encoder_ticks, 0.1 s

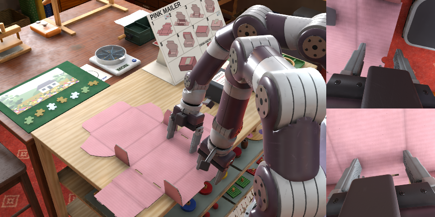R joints -7 53 31 69 34 29 -112, 501 -76 818, 1 28 -96, 100 -3 0, 89. L joints -40 26 59 81 -51 8 -2, 351 -24 823, 18 -1 -98, -98 4 -18, 60. Torso joints 755. Base. Camera -49 641 1689, 51 -58 -63, -75 -66 0
1973,2646,2401,2836,2439,2379,769,89,1592,2347,2725,2968,1465,2140,2027,60,755,0,0,2048

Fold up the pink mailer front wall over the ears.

1972,2654,2408,2830,2451,2369,761,89,1602,2374,2702,2964,1470,2138,2014,60,754,0,0,2048
